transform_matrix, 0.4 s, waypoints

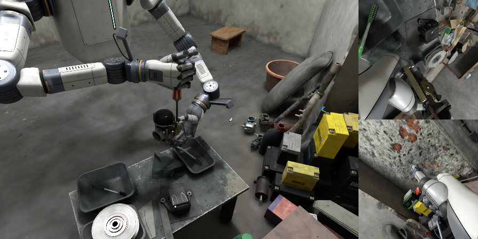R 424 151 624, -2 100 -4, 100 2 2, 0, tips 67 94 80, 22 42 70, 5 41 71, -11 37 69, -29 45 73. L 433 64 402, 12 -97 23, -23 20 95, 50, tips 12 -14 124, 23 -70 125, 5 -87 125, -17 -85 121, -26 -73 108. Camera 901 -217 916, -64 42 -64, 56 83 -2
right matrix: -0.020 1.000 -0.024 0.424 0.036 0.025 0.999 0.151 0.999 0.019 -0.037 0.624; gripper: 0.000; thumb: 0.067 0.094 0.080; index: 0.022 0.042 0.070; middle: 0.005 0.041 0.071; ring: -0.011 0.037 0.069; little: -0.029 0.045 0.073
left matrix: 0.966 -0.227 0.123 0.433 0.169 0.197 -0.966 0.064 0.195 0.954 0.228 0.402; gripper: 0.050; thumb: 0.012 -0.014 0.124; index: 0.023 -0.070 0.125; middle: 0.005 -0.087 0.125; ring: -0.017 -0.085 0.121; little: -0.026 -0.073 0.108

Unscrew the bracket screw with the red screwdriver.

right matrix: -0.024 0.873 -0.488 0.390 0.047 0.488 0.871 0.137 0.999 -0.002 -0.053 0.620; thumb: 0.064 0.096 0.080; index: 0.022 0.043 0.067; middle: 0.005 0.042 0.067; ring: -0.011 0.038 0.065; little: -0.029 0.044 0.073
left matrix: 0.979 -0.175 -0.104 0.429 -0.059 0.244 -0.968 0.065 0.195 0.954 0.228 0.404; gripper: 0.035; thumb: 0.016 -0.040 0.120; index: 0.020 -0.055 0.121; middle: 0.005 -0.070 0.122; ring: -0.009 -0.077 0.120; little: -0.034 -0.072 0.109
